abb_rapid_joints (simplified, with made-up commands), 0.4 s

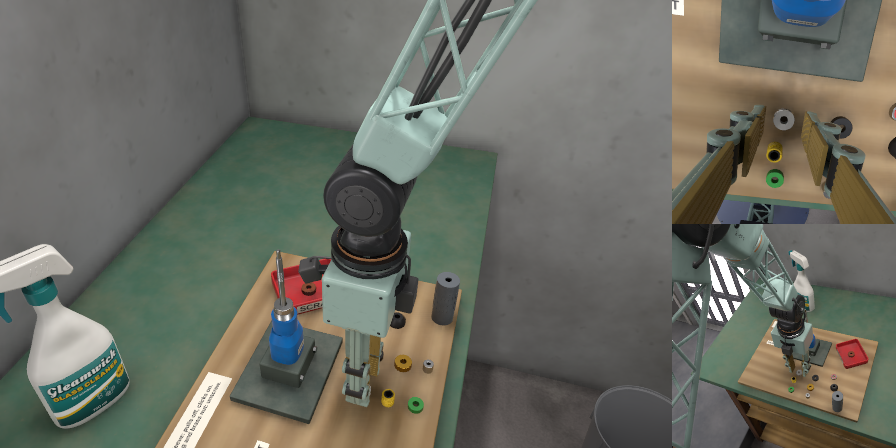R joints 2 36 121 0 23 -2, 676 -18 59, 0 0 -100, 0 -100 0, 44. Torso joints 148. Camera 555 454 727, 25 -74 -62, -95 -32 0
MoveAbsJ [1.7,36.4,120.7,0.1,22.9,-1.9], v10, fine, tool0;
g_MoveTo 43.8;
Set_torso [147.9];

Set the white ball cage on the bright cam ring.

MoveAbsJ [1.7,37.2,120.8,0.1,22.0,-1.9], v30, fine, tool0;
g_MoveTo 43.7;
